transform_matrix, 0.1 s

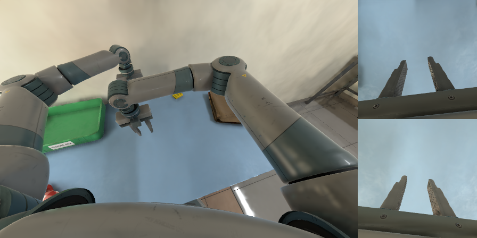R 430 202 141, 10 -6 -99, 38 -92 9, 48. L 664 299 140, -3 -11 -99, 38 -92 9, 49. Base. Head 5 52. Camera 133 9 649, 61 5 -79, 9 -100 0
right matrix: 0.920 0.380 0.101 0.430 0.386 -0.921 -0.056 0.202 0.072 0.090 -0.993 0.141; gripper: 0.048
left matrix: 0.925 0.379 -0.031 0.664 0.374 -0.921 -0.109 0.299 -0.070 0.089 -0.994 0.140; gripper: 0.049
base: 0.000 0.000 0.000
head: 0.088 0.909

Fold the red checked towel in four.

right matrix: 0.919 0.380 0.102 0.430 0.386 -0.921 -0.056 0.202 0.073 0.090 -0.993 0.141
left matrix: 0.925 0.379 -0.030 0.663 0.374 -0.921 -0.109 0.299 -0.069 0.090 -0.994 0.141
base: -0.040 0.049 0.051
